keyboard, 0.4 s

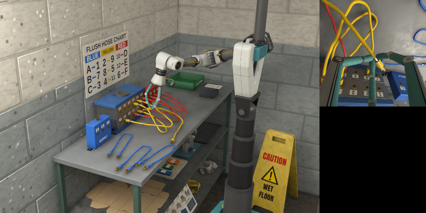R -42 877 2121, -25 97 -7, -58 -21 -79, 3, tips 0 -4 197, 11 9 198, -4 1 196. Base. Camera 1027, 0 38 93, 100 -1 0

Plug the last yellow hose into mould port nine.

> a39 f11 w31 i4 e27 j3 z57
